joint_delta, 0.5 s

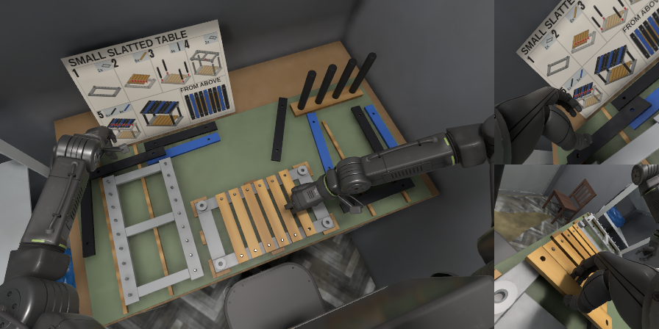R joints 72 54 -121 117 66 -19 -26, 343 -118 55, 12 3 -99, -1 100 3, 25, tips 13 19 104, 21 56 106, 5 56 105, -8 36 47, -18 35 43. L joints 59 45 -69 69 53 -48 29, 655 318 137, 0 0 -100, -100 0 0, 38, tips 13 -14 104, 20 -65 105, 6 -64 105, -9 -34 55, -19 -34 49. Torso joints 858. Base. Camera 211 103 847, 35 -15 -92, -35 -94 2

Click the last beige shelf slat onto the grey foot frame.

R532496433474696601305485t501522494i498486496m500491496r500500500l500500500 L500500500500500499500499t500500500i500500500m500500500r500500500l500500500 B500500500
